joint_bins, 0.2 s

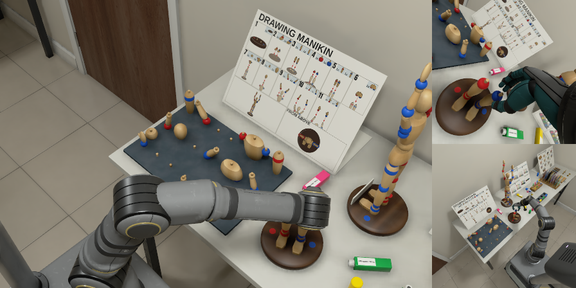R joints 56 18 20 96 35 52 -79, 474 -197 936, 2 3 -100, 92 39 3, 32, tips 12 17 105, 20 61 105, 6 61 105. Torso joints 453. Base. Camera -96 -493 1885, 46 47 -76, 71 -70 -1

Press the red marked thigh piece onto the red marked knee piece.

128 128 128 128 128 128 129 101 128 127 128 128 128 128 128 130 128 128 128 128 128
